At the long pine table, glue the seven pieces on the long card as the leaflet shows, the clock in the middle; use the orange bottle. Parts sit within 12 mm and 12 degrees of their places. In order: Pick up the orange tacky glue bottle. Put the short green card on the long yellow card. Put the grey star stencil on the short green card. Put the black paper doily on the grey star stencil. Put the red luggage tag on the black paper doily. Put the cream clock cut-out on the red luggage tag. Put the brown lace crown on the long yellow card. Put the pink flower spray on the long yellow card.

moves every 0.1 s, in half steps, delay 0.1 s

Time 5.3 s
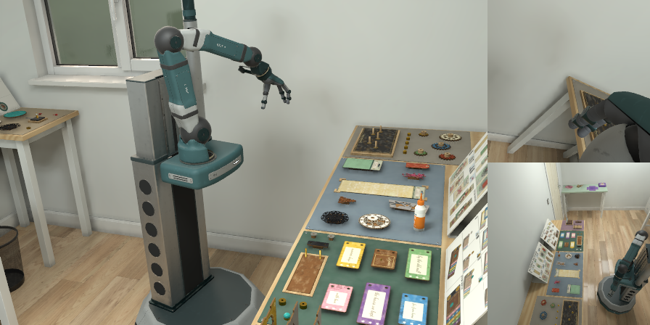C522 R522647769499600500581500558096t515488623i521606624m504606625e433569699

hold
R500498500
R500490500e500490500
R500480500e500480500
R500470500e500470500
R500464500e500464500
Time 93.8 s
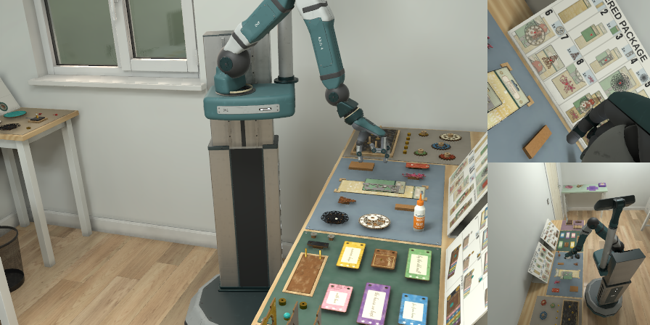C522 R593662650496598481597499476041t515509625i515585625m506544574e539528680

B436501482
B440501481
B445501482
R499500498 B449501484
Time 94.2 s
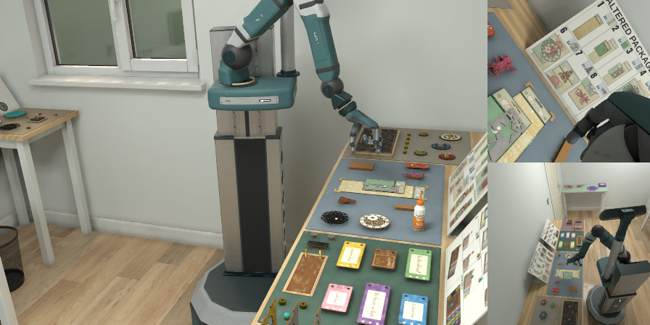C522 R592662670495598481596499470041t515509625i515585625m506544574e540528703

B454501485
B460501488
B466501491
R500500497 B471500492
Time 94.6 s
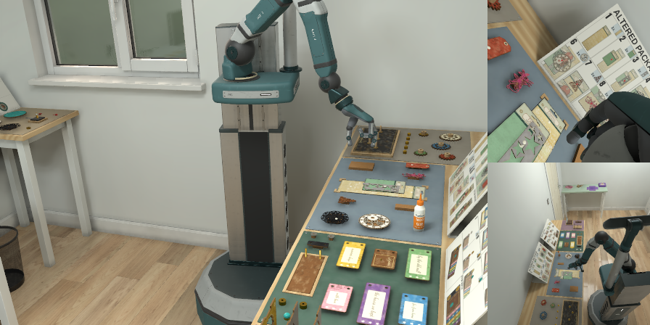C522 R592662684495598481594499466041t515509625i515585625m506544574e541527718

B478500494
B484500495
B491500496
hold
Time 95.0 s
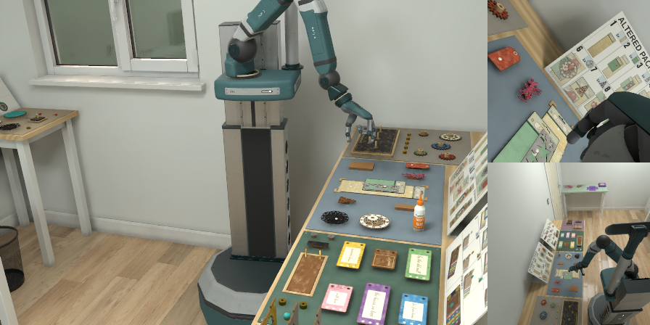C522 R593662691494598481594499465041t515509625i515585625m506544574e542527725

hold
R486508470500508500500t500496500i501503501 B500500500
R472518440500516500500t500484500i501515501
R463524417500520500500t500482499i501517499
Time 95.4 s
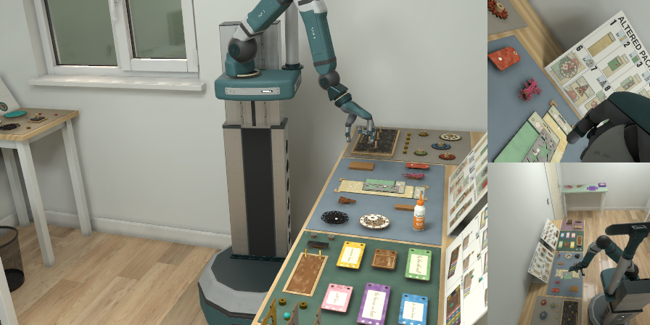C522 R591663688494598482592499462044t515507625i515587626m506544574e542529722

R458526405500522500500
R453528399500524500500i500504499
R452530397500524500500
R451530396498522501500
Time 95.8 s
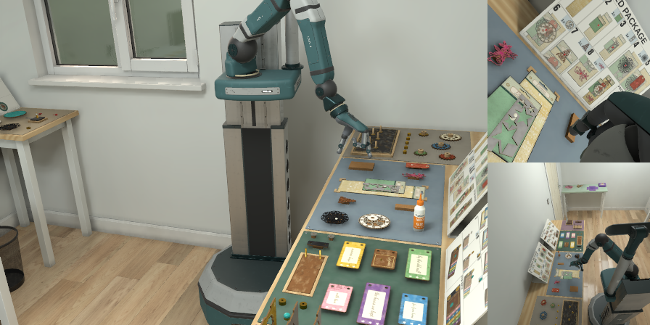C522 R583669668491598484585499447066t515491624i516600626m506544574e539536710

R451528396497520500500
R450528398497520500500
R450528398500520500500
R450528398500520500500
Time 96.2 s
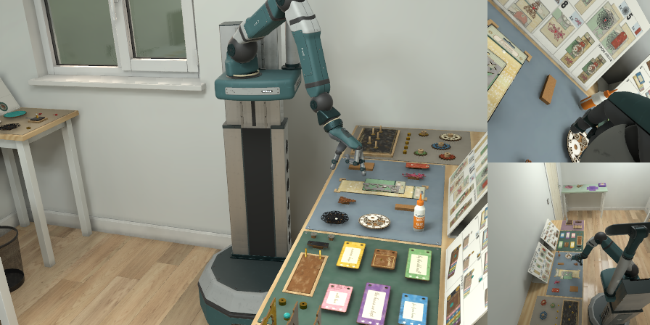C522 R573675647488598485576499435068t515490624i516603625m506544574e534544699

R450528398497518500500
R454526403497516500500
R457524413498514501500
R466520430500510500500
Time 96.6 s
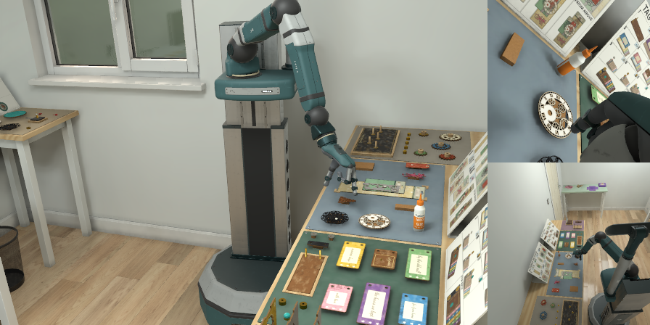C522 R564681627486598486567499426068t515490624i516603625m506544574e528553690

R474514446500508500500
R483508470
hold
R497500500497500500500
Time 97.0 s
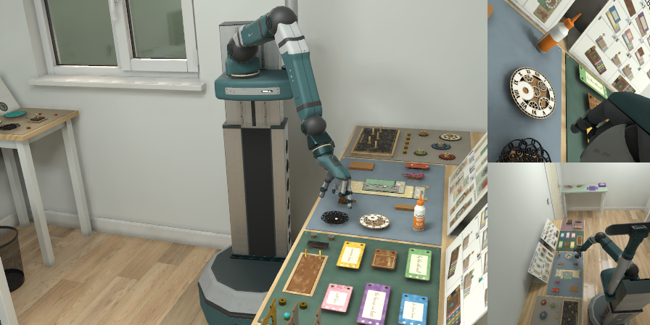C522 R559684618485598488563500422068t515490624i516603625m506544574e526557687

hold
hold
R501518502
R501536504502502499500
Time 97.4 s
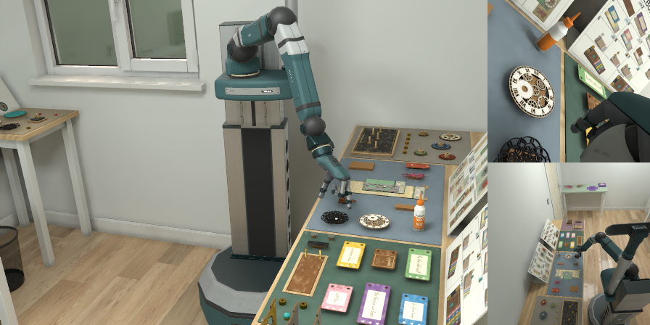C522 R559684618486598486563499422068t515490624i516603625m506544574e526558687

R501544504
R500540503
R500534503
R500528500
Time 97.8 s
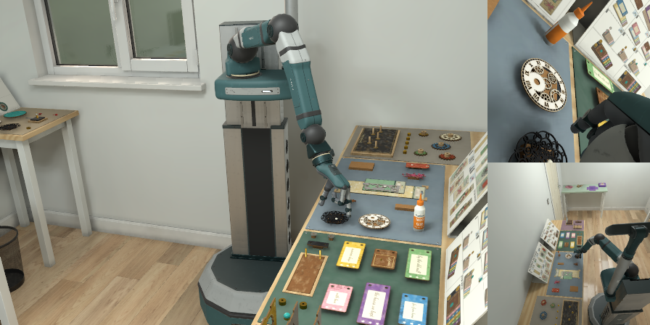C522 R559693618486598487562499422068t515490624i516603625m506544574e527565685

R500524500
R500518500
hold
hold
